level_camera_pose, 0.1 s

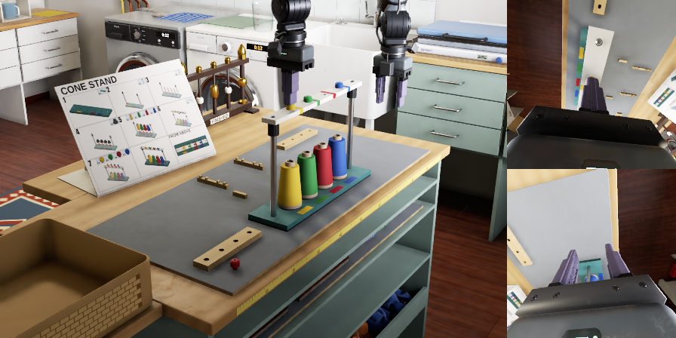R 371 555 1874, 0 100 0, 81 0 -59, 51. L 79 450 1541, 0 100 0, -81 0 59, 0. Base. Camera 742, 0 37 93, 100 1 0
R593639718500600500581500441051 L520613635500600500419500559000 B500500500

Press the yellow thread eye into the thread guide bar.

L521610632500600500419500559038
